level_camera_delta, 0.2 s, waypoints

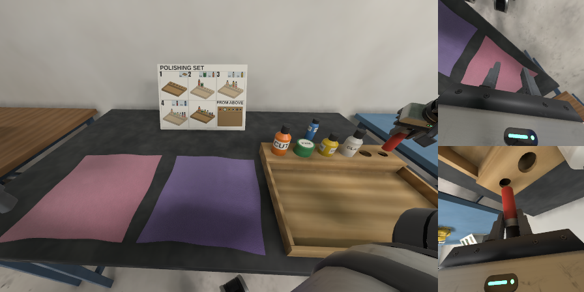R 580 260 385, 34 79 51, -83 0 56, 26. L -337 197 102, 0 100 0, -91 0 -41, 44. Base. Head -24 39. Camera 398, 0 63 78, 100 0 0

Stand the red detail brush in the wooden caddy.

R500507500500500500474 B500500500 E501500
